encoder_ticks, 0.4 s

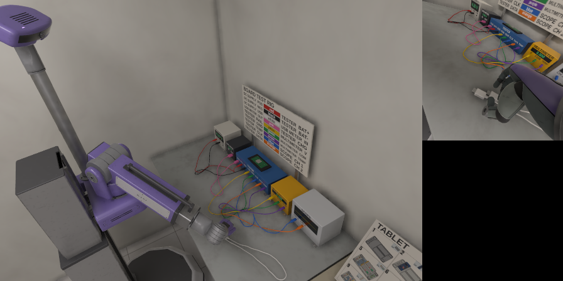R joints 59 64 38 39 -79 -90, 361 -290 36, -12 26 -96, 91 41 0, 10, tips 17 27 104, 17 68 105, 6 37 87, -9 31 78, -18 32 70. Torso joints 697. Base. Camera 27 -977 1098, 38 73 -57, 84 -53 -12
2721,2781,38,2496,1147,1020,10,17,27,104,17,68,105,6,37,87,-9,31,78,-18,32,70,697,0,0,2048

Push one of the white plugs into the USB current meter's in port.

2718,2757,35,2500,1167,1007,9,17,27,104,17,68,105,6,37,87,-9,31,77,-18,33,70,697,0,0,2048
